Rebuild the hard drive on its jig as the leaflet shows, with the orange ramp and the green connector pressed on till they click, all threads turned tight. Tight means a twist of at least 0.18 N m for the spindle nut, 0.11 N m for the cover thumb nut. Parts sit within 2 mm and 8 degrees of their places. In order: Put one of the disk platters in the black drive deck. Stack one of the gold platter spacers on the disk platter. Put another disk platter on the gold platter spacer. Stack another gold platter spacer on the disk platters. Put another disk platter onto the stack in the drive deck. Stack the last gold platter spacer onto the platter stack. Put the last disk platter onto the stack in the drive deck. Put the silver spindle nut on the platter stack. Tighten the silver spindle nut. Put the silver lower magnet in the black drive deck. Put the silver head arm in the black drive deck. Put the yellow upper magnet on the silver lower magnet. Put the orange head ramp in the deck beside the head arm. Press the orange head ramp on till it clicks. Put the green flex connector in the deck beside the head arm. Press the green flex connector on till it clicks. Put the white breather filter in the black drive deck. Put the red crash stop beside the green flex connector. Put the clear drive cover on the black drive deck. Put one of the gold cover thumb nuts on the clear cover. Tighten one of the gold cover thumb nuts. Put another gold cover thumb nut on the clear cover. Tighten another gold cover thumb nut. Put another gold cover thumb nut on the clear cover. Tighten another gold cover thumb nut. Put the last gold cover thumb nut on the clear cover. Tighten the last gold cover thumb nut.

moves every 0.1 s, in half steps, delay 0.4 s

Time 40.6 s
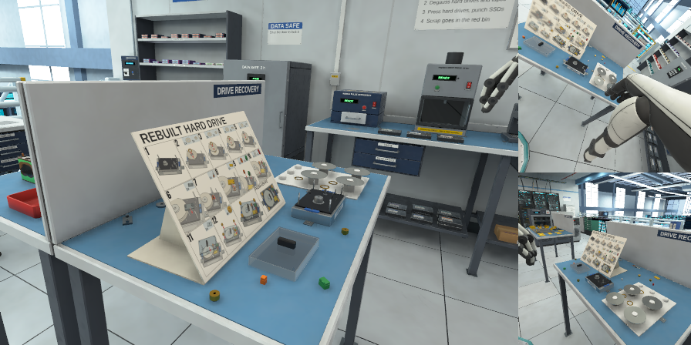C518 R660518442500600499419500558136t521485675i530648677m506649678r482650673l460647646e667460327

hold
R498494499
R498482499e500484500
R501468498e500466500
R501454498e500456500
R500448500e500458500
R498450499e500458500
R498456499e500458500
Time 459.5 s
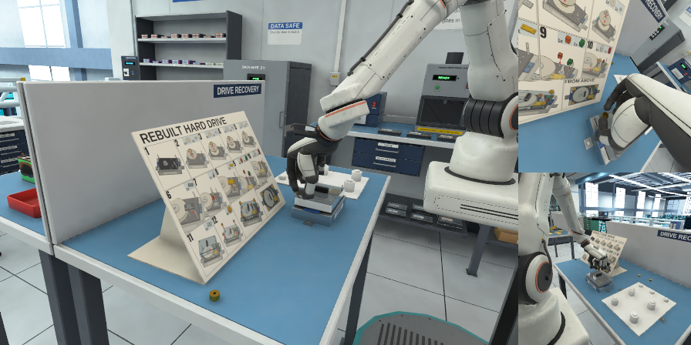C518 R529583449499600502454498589008t525545655i525588656m509561603r486557593l469557581e618446449

R507500500499458502500l500499502
hold
hold
hold
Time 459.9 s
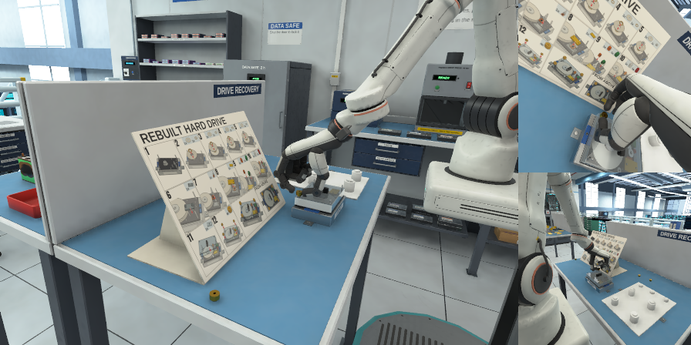C518 R529583449498600502410497544008t525545655i525588656m509561605r486557593l470557582e626441456

hold
Rt500504500i501496500r500500501
Rt500505500i501495500
hold
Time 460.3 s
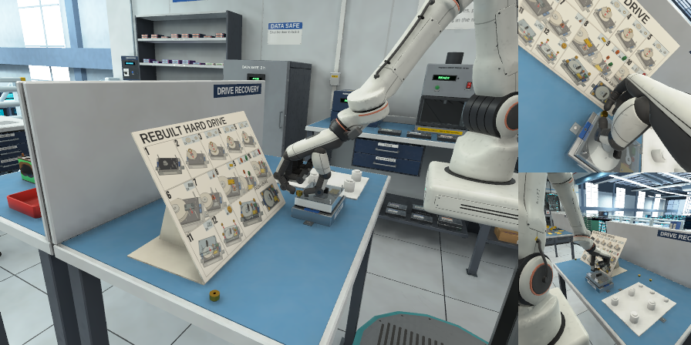C518 R529583449497600501406497534008t525546655i525588656m509561605r486557593l469556584e628440458

Rt500499500i499500500
Rt500504497i500495497m500501499r500500498l501500499
Rt501512493i502488493m500500496r500500496l501501496
Rt502519491i504482490m500500495r500500496
Rt502517492m500500495r500500496l501501496
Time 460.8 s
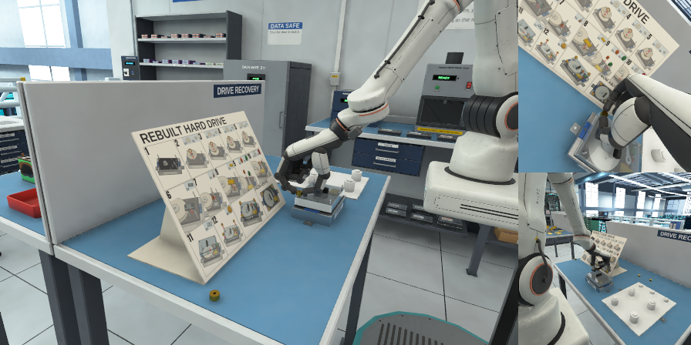C518 R529583449497600501406497534003t525549655i525585657m509561605r486557594l469556584e629440458

R502496501499514502500t502518492i503482491m500500495r500500496l501501497
R500496500499550502500m500500496r500500496l501501497
R500498500500580500500m500500496r500501496l500501497
R501500498499596497500m500500496r500501496l500500497
R501500498499602497500m500500496r499501496l500501497
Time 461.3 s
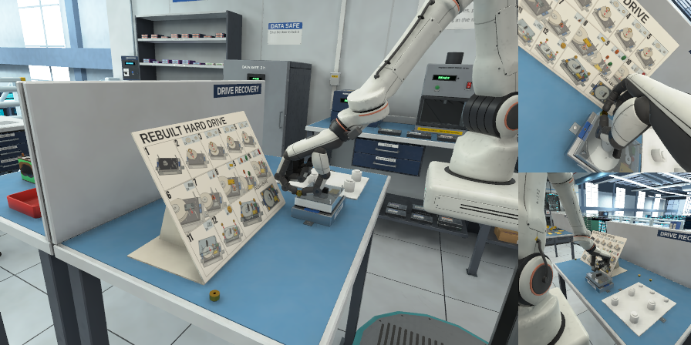C518 R529583449497600501406497535000t525551654i527583656m509562599r486557589l470557580e629440458

R501500498499604497500m500501496r499501496l500501497
R501500498499606497500
R500500500499606497500t503519490m500502498r500502498l500501498
R498500499499606497500
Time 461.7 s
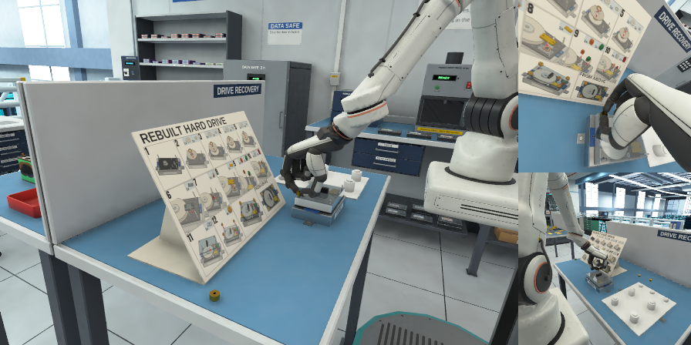C518 R529583449497600502443497582000t524550654i526582656m509562594r486557584l470558576e622443451

R498500499498604499500
R497500501498604499500m500500499r499502499
R497500501498608499500
R496500502497606498500
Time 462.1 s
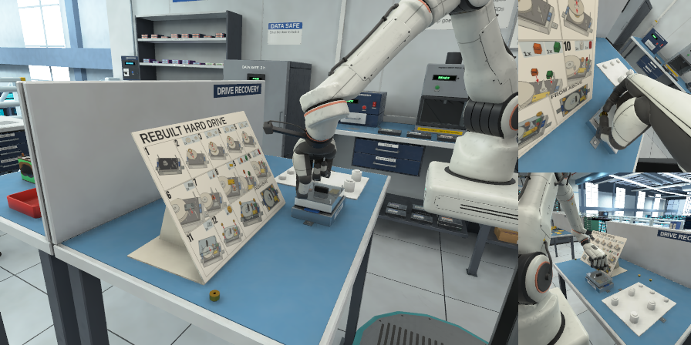C518 R530583449500600504520497598001t524550654i526582656m509563590r486559580l469559573e607454444

R496500502496606500500
R498500503497604501500
R498500503497606501500
R498500503497600501500
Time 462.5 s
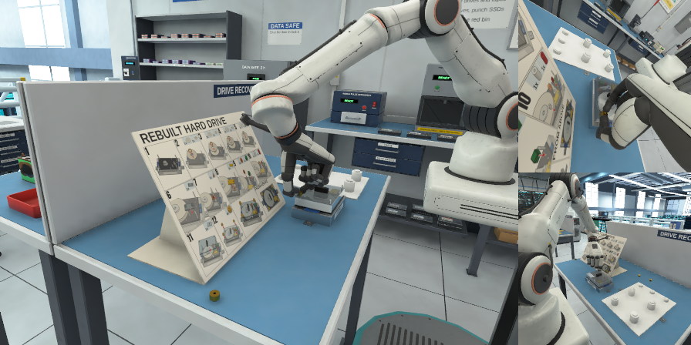C518 R529583448503600502589496545001t524551654i526582656m509564589r485561580l469560572e589471448

R500500504497562501500
hold
hold
R501500503499500502500
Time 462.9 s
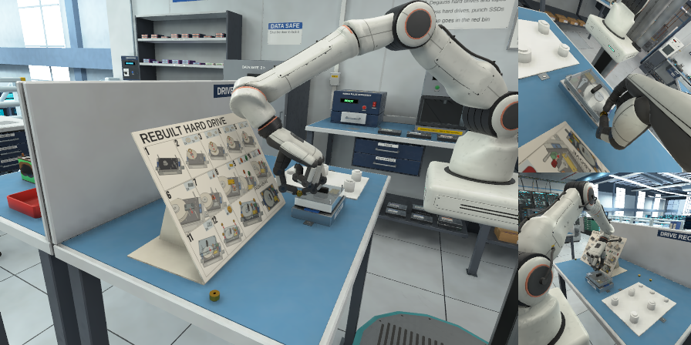C518 R529583447504600500598496478001t524551654i526582656m509564589r485561580l469560572e585474457

hold
hold
R502500504499496502500t502509496i502491495
R502500504499490502500t501500500i500499500
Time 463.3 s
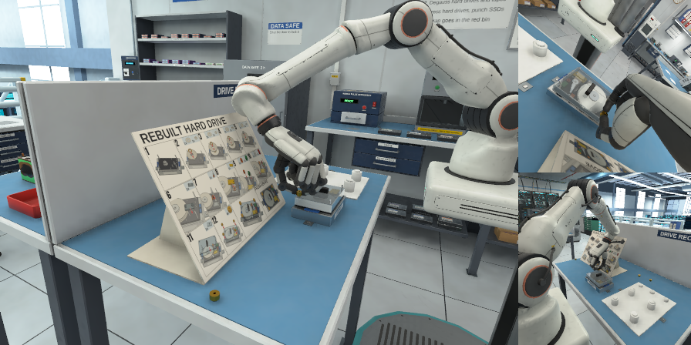C518 R529583447504600499592496462001t524551654i526582656m509564589r485561580l469560572e586473462

R502500504502478501500t500499500i500501500
R503500502502464501500t500498500i500501500
R504500500502432501500t500498500i500501500
R504500500500402500500t500497500i500502499
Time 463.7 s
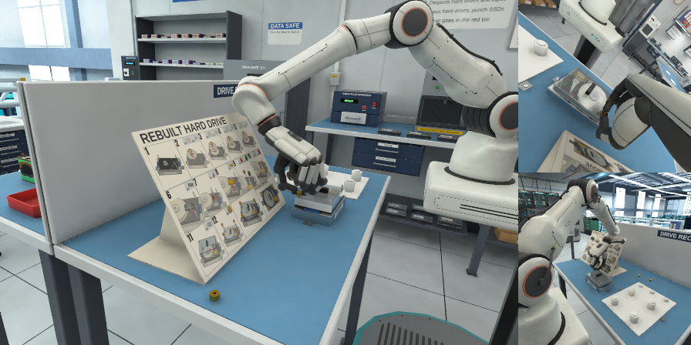C518 R529583447503600498593496463001t524551654i526582656m509564589r485561580l469560572e586473462

R504498498503386499500t500497500i500502499
R504498500504386500500i500502499
R506496501503386502500t500499500m500499504r500499502l500499502
R506496501503386502500m500498509r501498506l501496504
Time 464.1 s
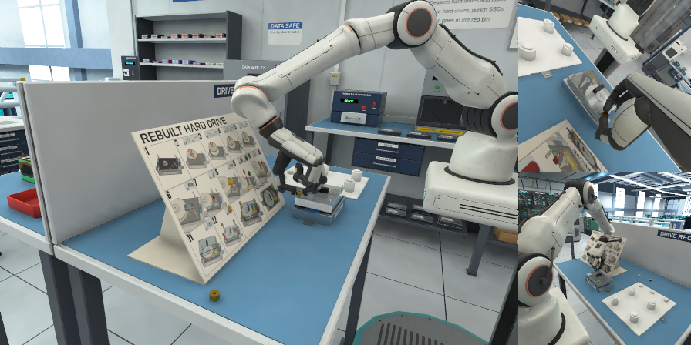C518 R529583448503600499600497502005t524548654i525585657m509564589r485561580l469560572e586473457

R504496500503386502500m500497511r501498505l500498506
R503496502504386500500m500499510r501498509l501497505
R505496503503388502500m499501507l500499507
R503496502501388503500m500500503r499499506l501499506
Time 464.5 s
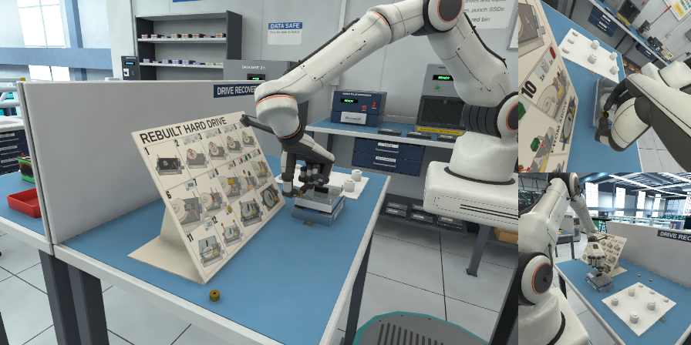C518 R529583448502600501563498577008t524546654i525587656m509563591r486560581l469559573e593466446

R503498502501390503500m500501502
R502498504501394503500r499500502
R503498502501400503500
R503496502501406503500r500500501
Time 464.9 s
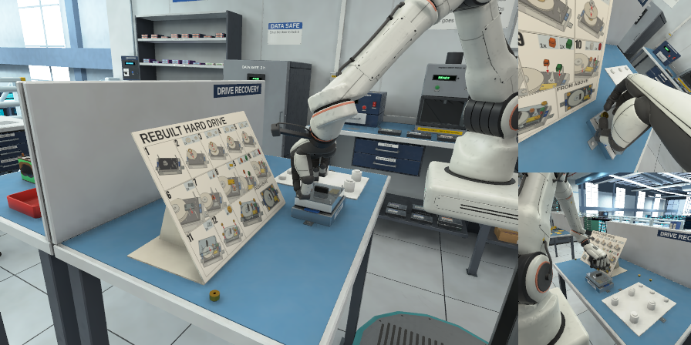C518 R529583449500600503483497599008t524546654i525588656m509562603r487557591l469555581e609452445

R506498501499424502500t500501500
R506500501497460501500
R504498500496488502500m500500501
hold
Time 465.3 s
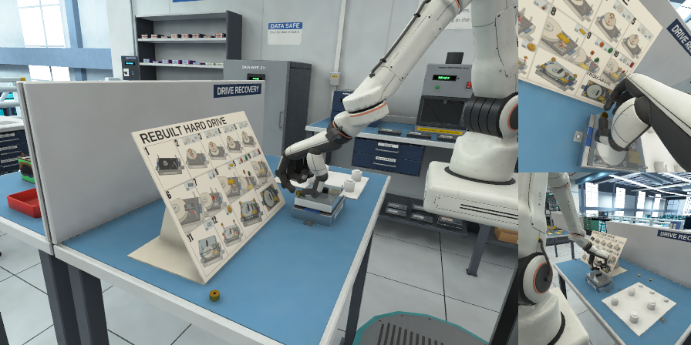C518 R529583449498600503418497557008t524545654i525588656m509562604r486557593l469555584e624442453

hold
hold
Rt500501500i500499500l501500501
Rt500504500i500496500
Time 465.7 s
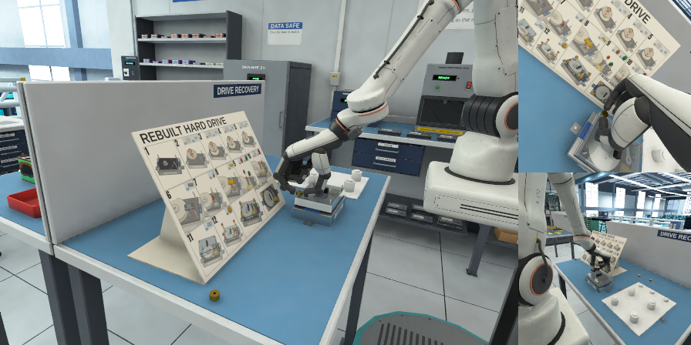C518 R529583449497600501406497533007t524546654i525588656m509562605r486557593l469555584e628440458

hold
Rt500504500i500496500
Rt500498500i500496500
Rt501503498i501496498m500500499r500500499l500500499
Rt501511494i502489494m500500496r500500496l500500496
Rt502519491i503484490m500499495l501500496
